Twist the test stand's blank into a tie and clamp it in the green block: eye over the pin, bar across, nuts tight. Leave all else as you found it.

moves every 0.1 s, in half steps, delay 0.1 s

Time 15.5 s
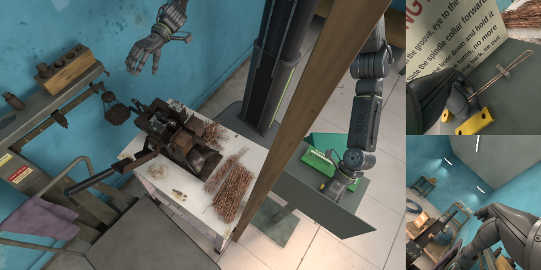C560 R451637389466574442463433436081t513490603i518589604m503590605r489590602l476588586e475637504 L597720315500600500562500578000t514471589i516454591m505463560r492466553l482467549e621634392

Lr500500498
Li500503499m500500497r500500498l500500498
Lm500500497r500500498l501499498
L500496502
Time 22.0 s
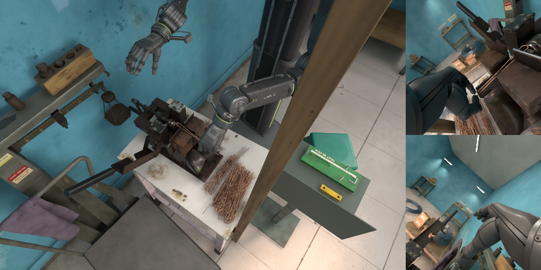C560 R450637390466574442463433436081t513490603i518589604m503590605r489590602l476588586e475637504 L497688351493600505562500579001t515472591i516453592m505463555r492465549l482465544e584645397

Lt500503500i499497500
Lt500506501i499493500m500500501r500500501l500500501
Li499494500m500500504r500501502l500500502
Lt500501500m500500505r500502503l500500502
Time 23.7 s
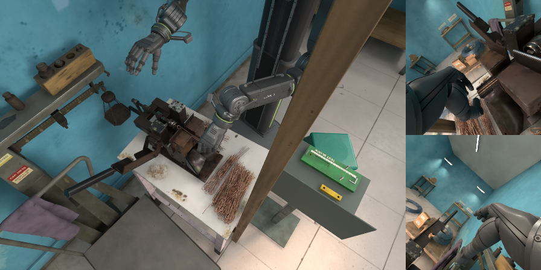C560 R450637390466574442463433436081t513490603i518589604m503590605r489590602l476588586e475637504 L496683351493600505562501579013t514479591i514442592m505463562r492466555l483467550e584644396

L496396491507486511500t499511501i499489499
L492418484511478518500t498514504i498485504e484496492
L488444478512472524500t499515509i499483511e487496489
L487466474515468527500t499515512i500483513e495494487
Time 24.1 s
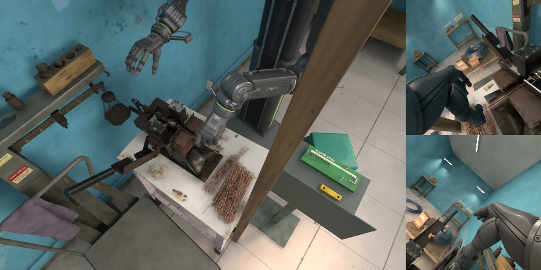C560 R450637390466574442463433436081t513490603i518589604m503590605r489590602l476588586e475637504 L495668349484598508553502585035t513493595i512426597m505463562r492466555l483467550e582644395

L487478472516466529500t501517508i501487507e492498494
L487482472516464529500e493498496
L487484472516464529500t500506500i500497499e494498493
L485486475515464527500t499503500e497494488
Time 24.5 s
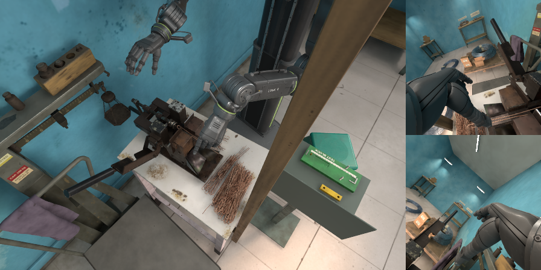C560 R450637390466574442463433436081t513490603i518589604m503590605r489590602l476588586e475637504 L492665344466593512535501594057t514509604i513415605m505463562r492466555l483467550e581643394

L485486475515466527500e497494488
L485486475516466529500e491498496
L485486475514466530500e489500499
L486486477514464530500e489500499
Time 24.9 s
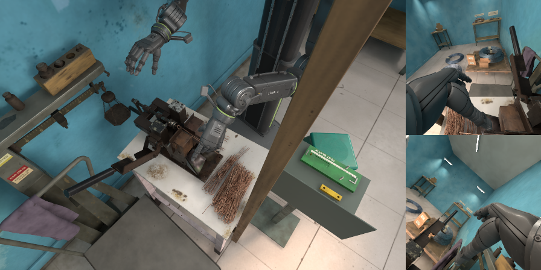C560 R450637390466574442463433436081t513490603i518589604m503590605r489590602l476588586e475637504 L488663339449585512516496599061t513510603i513411604m505463562r492466555l483467550e580643393

L486484477513464528500e490496492
L486484477515466527500e489496490
L485486475516466529500e489494488
L485486475516466529500e487494491
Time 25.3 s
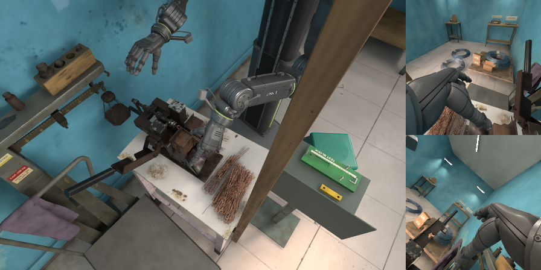C560 R450637390466574442463433436081t513490603i518589604m503590605r489590602l476588586e475637504 L485660335434575507497488599061t513511603i513411604m505463562r492466555l483467550e579642391

L486486477516464529500e487494491
L484486477515464527500e484494492
L484486477515466527500e482496492
L484486477516466529500e482494492
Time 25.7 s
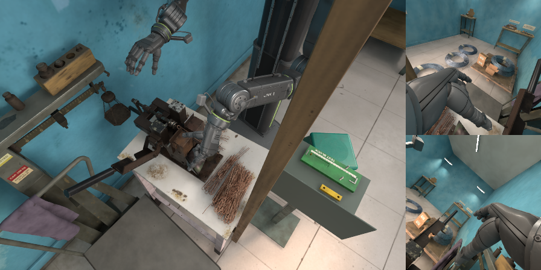C560 R450637390466574442463433436081t513490603i518589604m503590605r489590602l476588586e475637504 L482657331422563498480477595061t513511603i513411604m505463562r492466555l483467550e576641390

L484486477516466529500e482494492
L484486477514464530500e479492491
L484486477513464528500e475492492
L483486480515466527500e473492492
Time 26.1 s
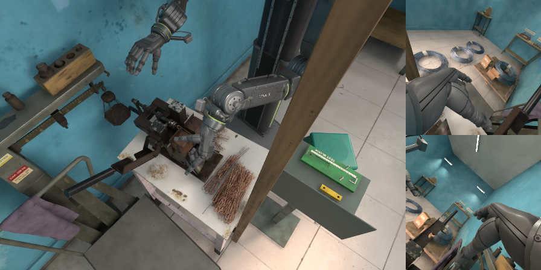C560 R450637390466574442463433436081t513490603i518589604m503590605r489590602l476588586e475637504 L479655326414550486466465587061t513511603i513411604m505463562r492466555l483467550e573640389

L482484478516466529500e471490491
L482486478516466529500e469490491
L482486478516464529500e463490499
L482486478515464527500
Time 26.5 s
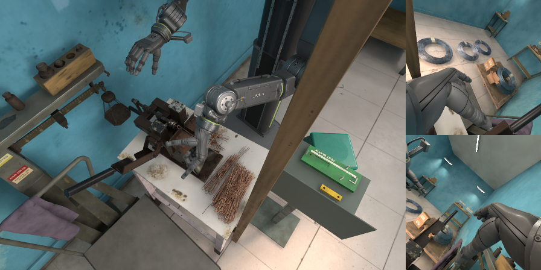C560 R450637390466574442463433436081t513490603i518589604m503590605r489590602l476588586e475637504 L475652322411537473457451576061t513511603i513411604m505463562r492466555l483467550e569639388

L483486480515466525500
L488490486509476518500
L495494495
L500496500501496504500
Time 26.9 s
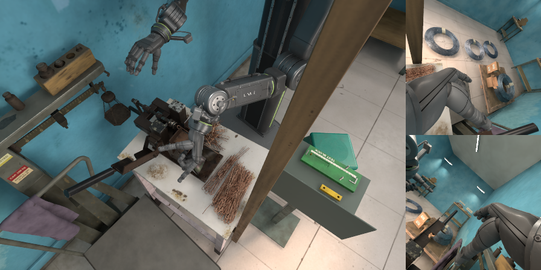C560 R450637390466574442463433436081t513490603i518589604m503590605r489590602l476588586e475637504 L473651318412529462452441565061t513511603i513411604m505463562r492466555l483467550e562638390

hold
hold
hold
Re511508495
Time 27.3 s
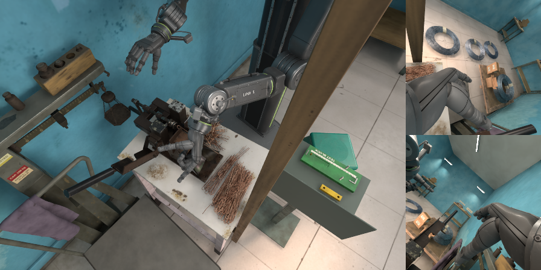C560 R450637390466574442463433436081t513490603i518589604m503590605r489590602l476588586e475637504 L473650318412528461452441565061t513511603i513411604m505463562r492466555l483467550e562638390

Re544526487
Re577540477
Re599546469
Re608542461
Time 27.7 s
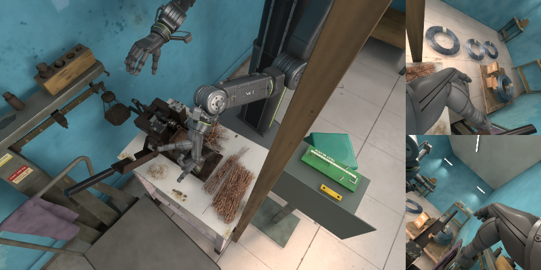C560 R450637390467574442463433436081t513490603i518589604m503590605r489590602l476588586e485642501 L473650318412528461452441565061t513511603i513411604m505463562r492466555l483467550e562638390

Re610534454
Re599524452
hold
hold
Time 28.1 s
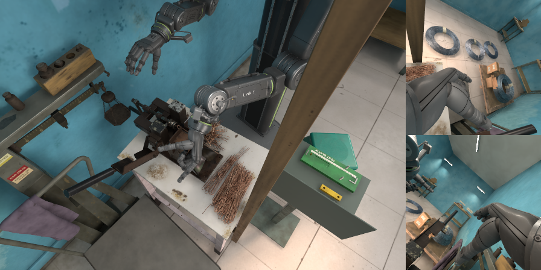C560 R451637390467574442463433436081t513490603i518589604m503590605r489590602l476588586e501646495 L473650318412528461452441565061t513511603i513411604m505463562r492466555l483467550e562638390

hold
hold
hold
hold
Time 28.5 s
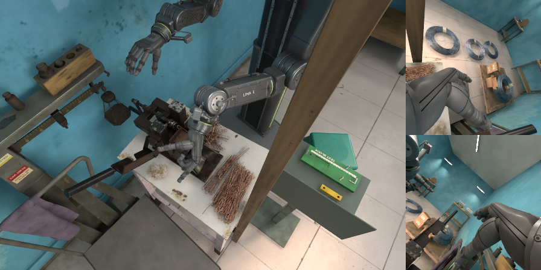C560 R450637390466574442463433436081t513490603i518589604m503590605r489590602l476588586e502647494 L473650318412528461452441565061t513511603i513411604m505463562r492466555l483467550e562638390

hold
Li501500500m500500505r500500501
Li503500500m499496520r500501513l501502505
Li504500500m498476537r498488536l500499523
Li504498500m498457537r497465545l497478539
Lm499452521r496445532l492450532
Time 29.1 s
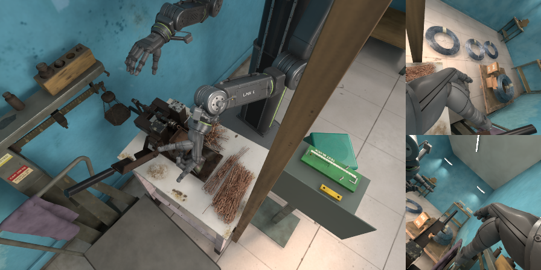C560 R450637390466574442463433436081t513490603i518589604m503590605r489590602l476588586e502647494 L473650318412528461452441565065t513511603i516414605m503452593r491464581l483469565e562638390

Lm500472506r499455511l494450514
Lm500485499l496466496
Lr501491498l501489496
Ll500494497
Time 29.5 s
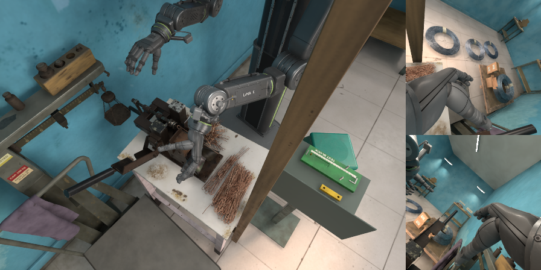C560 R450637390466574442463433436081t513490603i518589604m503590605r489590602l476588586e502647494 L473650318412528461452441565081t513511603i518411604m503413605r489412602l476416588e562638390

B502500498
B510502492
B523505481
B536507471
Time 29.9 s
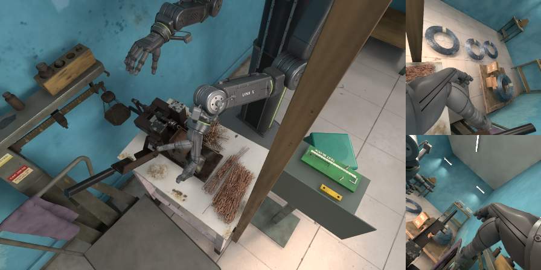C560 R450637390466574442463433436081t513490603i518589604m503590605r489590602l476588586e501647494 L471650319412528462453441566081t513511603i518411604m503411605r489410602l476413586e561638389

B544507464
B547508463
B544508465
B536506470
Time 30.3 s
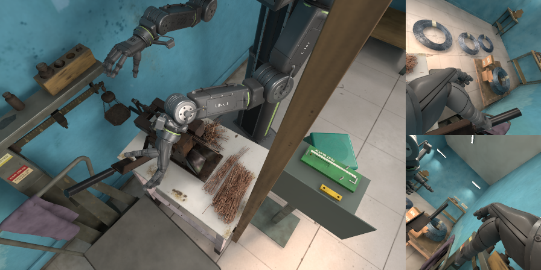C560 R429637386460574446456433440081t513490603i518589604m503590605r489590602l476588586e491647483 L443651312408529472460441570081t513511603i518411604m503411605r489410602l476412586e538638372

B524504479
B511502491
hold
hold
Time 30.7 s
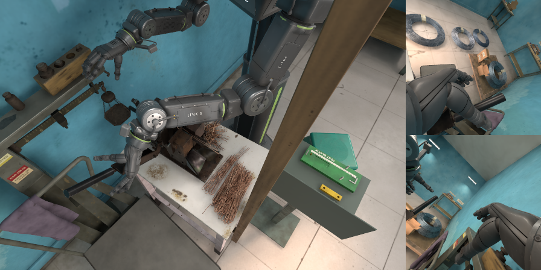C560 R420637386457574448453433443081t513490603i518589604m503590605r489590602l476588586e489647481 L430651312407529476463441572081t513511603i518411604m503411605r489410602l476412586e531638368

hold
hold
hold
hold
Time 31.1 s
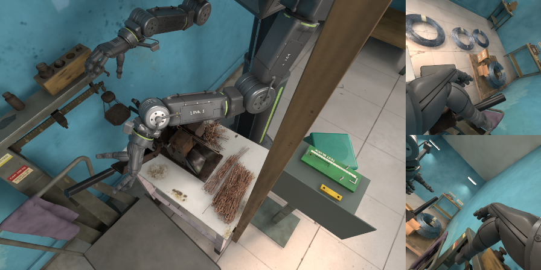C560 R421637386457574448453433443081t513490603i518589604m503590605r489590602l476588586e488647481 L431650312407528476463441572081t513511603i518411604m503411605r489410602l476412586e531638368

hold
hold
hold
hold
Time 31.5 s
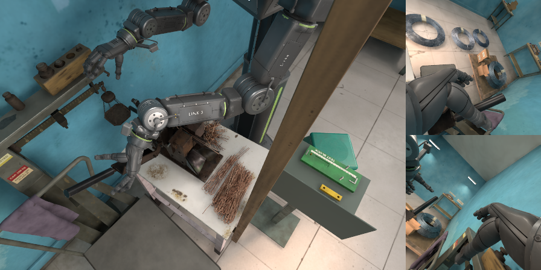C560 R421637386457574448453433443081t513490603i518589604m503590605r489590602l476588586e488647481 L431650312407528476464441572081t513511603i518411604m503411605r489410602l476412586e531638368

hold
hold
hold
hold
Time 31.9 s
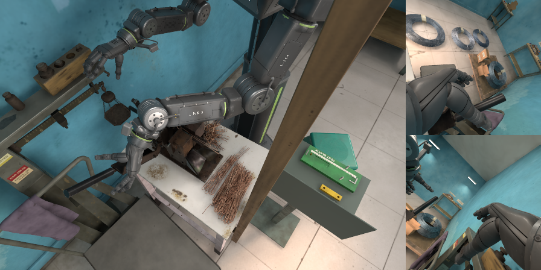C560 R420637386457574448453433443081t513490603i518589604m503590605r489590602l476588586e488647481 L431651312407528476463441572081t513511603i518411604m503411605r489410602l476412586e531638368

hold
hold
hold
hold
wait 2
